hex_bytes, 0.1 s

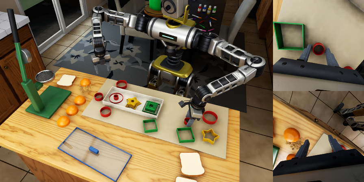R -228 821 1048, 0 100 0, 91 0 42, 64. L 275 871 674, -17 99 2, 9 0 100, 48. Base. Camera 1843, 0 69 72, 100 1 0

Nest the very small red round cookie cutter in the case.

8008008008008008006AA800800800800800800C18800800800
